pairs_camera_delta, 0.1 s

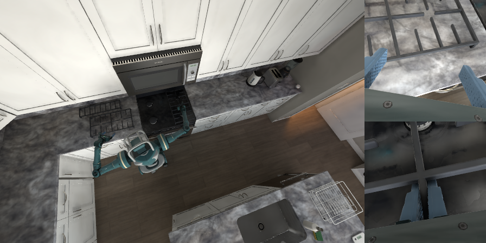R -39 -232 1953, -26 -37 89, 95 -25 17, 9. L -854 140 1550, 7 -44 90, 99 16 0, 104. Base. Camera 1722, 6 -39 -92

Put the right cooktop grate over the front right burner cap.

R: position x=+8 y=-5 z=-15 rotation rx=+2.5 ry=+0.0 rz=+0.6 grip=-9 | L: position x=-2 y=+3 z=-2 rotation rx=+0.2 ry=+0.1 rz=+0.0 | base forward=+0 left=+0 turn_left=+0.0
